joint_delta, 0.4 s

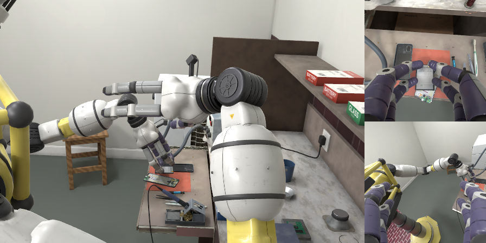R joints 59 37 -21 117 -58 83 -91, 492 -109 568, -20 90 -38, 94 6 -34, 202, tips 29 -117 235, 29 116 235, -29 116 235, -29 -116 235. L joints 39 38 -31 99 51 -82 92, 848 353 90, 45 -26 -85, -50 -86 -1, 14, tips 29 21 231, 29 -18 230, -29 -35 235, -29 34 235. Torso joints 594. Camera 31 -970 920, 52 77 -37, 84 -55 4

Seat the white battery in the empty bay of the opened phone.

R501500499500500501500500 L495525499474614524320499t500500500i500500500m500517495r500482495
